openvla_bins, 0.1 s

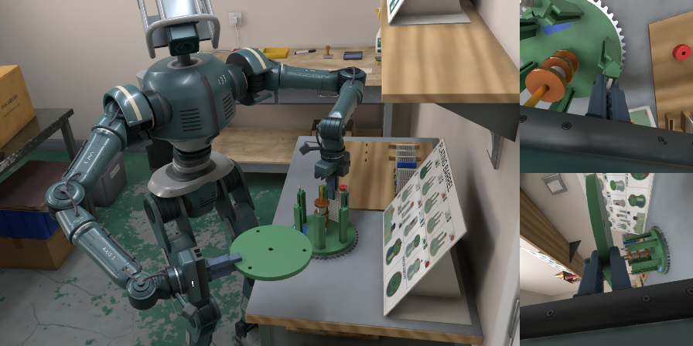R -53 197 1107, 92 -24 30, 6 86 50, 12. L 210 61 1445, 8 86 50, 66 -42 62, 3. Base. Camera 905, -8 -86 -50

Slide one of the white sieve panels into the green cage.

128 128 128 128 128 128 1 128 128 128 128 128 127 38 128 128 128
